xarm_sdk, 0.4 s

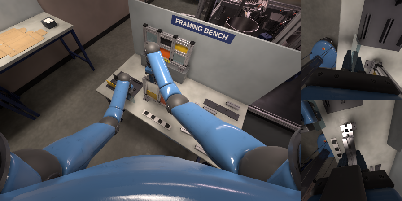R 638 -23 267, -3 -5 -100, 83 -56 0, 29. L 602 166 98, 3 4 -100, 83 -56 0, 9. Base. Camera 98 -1 909, 50 0 -86, -1 -100 0
right.set_servo_cartesian([637.7, -23.4, 266.7, 179.9, 3.5, 55.8])
right.set_gripper_position(263)
left.set_servo_cartesian([601.6, 165.8, 97.8, 179.9, -3.2, 55.8])
left.set_gripper_position(78)
base.move(0.0, 0.0, 0.0)

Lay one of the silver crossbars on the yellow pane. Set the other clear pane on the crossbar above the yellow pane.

right.set_servo_cartesian([636.2, -25.6, 255.0, 179.7, 0.6, 55.8])
right.set_gripper_position(173)
left.set_servo_cartesian([601.4, 165.8, 98.1, 179.9, -3.2, 55.8])
left.set_gripper_position(4)
base.move(-0.1, -0.1, 0.0)
